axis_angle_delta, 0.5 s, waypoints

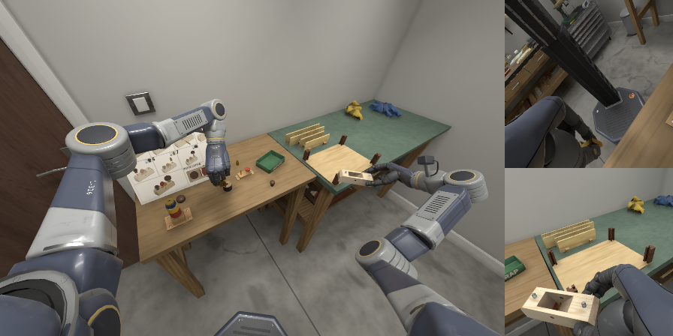R 606 -391 148, 15 65 -74, 98 -21 1, 32, tips 16 25 124, 24 72 125, 7 72 125, -10 43 56, -22 41 51. L 503 178 182, -1 0 -100, 97 23 -1, 0, tips 16 -39 124, 17 -54 126, 6 -45 62, -10 -43 56, -22 -42 51. Base. Head 6 43. Camera 118 8 625, 72 8 -69, 11 -99 0

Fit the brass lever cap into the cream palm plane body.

right position: -0.4 1.8 0.2; rotation: 0.12 -0.82 0.57 1.8; gripper: 1.7; thumb: 0.6 3.6 -1.5; index: -0.3 -1.9 -0.5; middle: -0.1 -1.8 -0.6; ring: 0.0 0.0 0.0; little: 0.1 0.0 0.1
left position: -1.0 -2.3 1.5; rotation: -0.08 0.49 0.87 30.4; thumb: 0.2 -1.3 -0.4; index: 0.2 1.2 -0.5; middle: 0.0 0.0 0.0; ring: 0.0 0.1 0.0; little: 0.1 0.0 0.0
base: 0.0 0.0 0.0
head: -0.1 0.0
